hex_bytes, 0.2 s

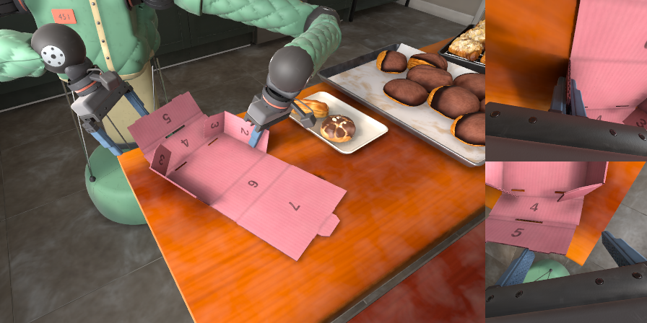R -255 440 572, 41 91 -1, -31 12 -94, 110. L 26 498 604, -32 94 8, -68 -17 -71, 4. Base. Camera 1270, -1 68 73, 100 1 0

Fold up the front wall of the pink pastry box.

8ED8E186C9A779C84E000800800800800800800FF3800800800
